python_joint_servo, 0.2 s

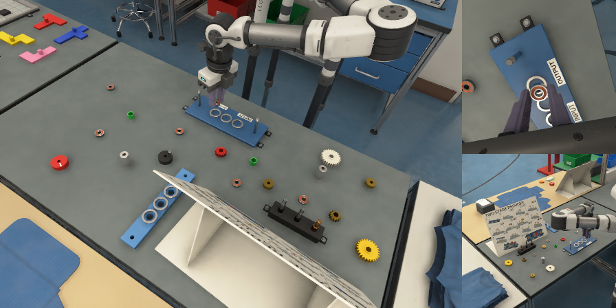R joints -56 95 104 137 97 77 20, 555 -67 62, 0 -1 -100, -98 21 0, 24. Torso joints 667. Base. Camera 1131 273 662, -56 -26 -79, -52 85 9
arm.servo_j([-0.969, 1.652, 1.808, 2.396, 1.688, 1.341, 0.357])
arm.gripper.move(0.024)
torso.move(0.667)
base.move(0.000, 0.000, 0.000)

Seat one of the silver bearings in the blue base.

arm.servo_j([-0.970, 1.645, 1.825, 2.387, 1.703, 1.334, 0.364])
arm.gripper.move(0.000)
